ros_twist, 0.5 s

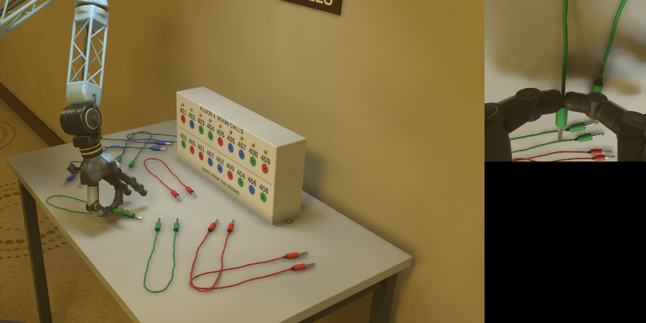R 448 -156 40, 20 -18 -96, 78 63 4, 0, tips 0 -15 157, 30 115 165, 0 8 159, -30 112 167. Base. Camera 136 -1589 888, 40 81 -43, 90 -43 3

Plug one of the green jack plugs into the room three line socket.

twist: {linear: {x: 0.000, y: 0.000, z: 0.022}, angular: {x: 0.00, y: 0.00, z: 0.00}}
gripper: {position: 0.000}
thumb: {thumb_x: 0.000, thumb_y: 0.002, thumb_z: -0.001}
index: {index_x: 0.000, index_y: -0.017, index_z: 0.011}
middle: {middle_x: 0.000, middle_y: -0.003, middle_z: -0.002}
ring: {ring_x: 0.000, ring_y: -0.019, ring_z: 0.010}
cmd_vel: {linear: {x: 0.000, y: 0.000}, angular: {z: 0.000}}
